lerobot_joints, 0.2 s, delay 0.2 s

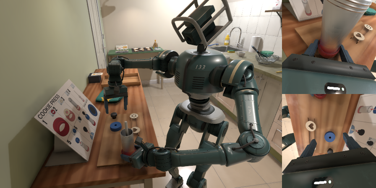R joints 93 42 -81 101 -90 95 -18, 484 -174 163, 11 4 -99, 97 -24 10, 88. L joints 61 32 -78 77 -52 40 -73, 537 -7 30, 11 -90 -42, -99 -12 -1, 67. Torso joints 427. Base. Camera 817 449 582, -56 -70 -44, -76 65 -5
{"right_j1.pos": 92.7, "right_j2.pos": 42.4, "right_j3.pos": -81.4, "right_j4.pos": 100.8, "right_j5.pos": -90.2, "right_j6.pos": 95.0, "right_j7.pos": -17.6, "right_grip.pos": 80, "left_j1.pos": 60.7, "left_j2.pos": 31.6, "left_j3.pos": -77.7, "left_j4.pos": 77.4, "left_j5.pos": -52.2, "left_j6.pos": 39.5, "left_j7.pos": -73.2, "left_grip.pos": 61, "t1.pos": 427.5, "forward.pos": 0.0, "left.pos": 0.0, "turn_left.pos": 0.0}

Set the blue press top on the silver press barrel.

{"right_j1.pos": 86.3, "right_j2.pos": 47.9, "right_j3.pos": -84.6, "right_j4.pos": 100.0, "right_j5.pos": -92.7, "right_j6.pos": 92.1, "right_j7.pos": -48.2, "right_grip.pos": 80, "left_j1.pos": 60.7, "left_j2.pos": 31.6, "left_j3.pos": -77.7, "left_j4.pos": 77.4, "left_j5.pos": -52.3, "left_j6.pos": 39.4, "left_j7.pos": -73.2, "left_grip.pos": 52, "t1.pos": 427.5, "forward.pos": -0.2, "left.pos": 0.0, "turn_left.pos": 0.0}
